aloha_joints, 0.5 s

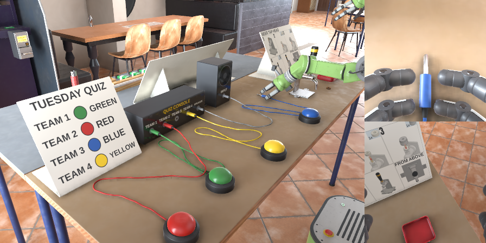R joints 52 -14 71 91 151 133 -153, 437 -522 356, 64 -30 -71, -43 -90 0, 126, tips 18 -74 147, 18 74 147, -18 74 147, -18 -74 147. L joints -25 -24 67 42 -8 -55 139, 588 36 17, 68 -1 -73, -1 -100 0, 21, tips 18 20 130, 18 -18 130, -18 -18 130, -18 18 130. Torso joints 734. Base. Camera 16 1352 546, 58 -68 -44, -76 -65 0
[-0.440, -0.422, 1.163, 0.737, -0.143, -0.954, 2.423, 0.17, 0.018, 0.020, 0.130, 0.018, -0.018, 0.130, -0.018, -0.018, 0.130, -0.018, 0.018, 0.130, 0.907, -0.236, 1.234, 1.581, 2.629, 2.313, -2.668, 1.00, 0.018, -0.074, 0.147, 0.018, 0.074, 0.147, -0.018, 0.074, 0.147, -0.018, -0.074, 0.147, 0.734, 0.000, 0.000, 0.000]

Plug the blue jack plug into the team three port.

[-0.440, -0.418, 1.157, 0.735, -0.146, -0.948, 2.423, 0.16, 0.018, 0.018, 0.131, 0.018, -0.017, 0.130, -0.018, -0.008, 0.130, -0.018, 0.008, 0.130, 0.907, -0.236, 1.234, 1.581, 2.629, 2.313, -2.668, 1.00, 0.018, -0.074, 0.147, 0.018, 0.074, 0.147, -0.018, 0.074, 0.147, -0.018, -0.074, 0.147, 0.734, 0.000, 0.000, 0.000]
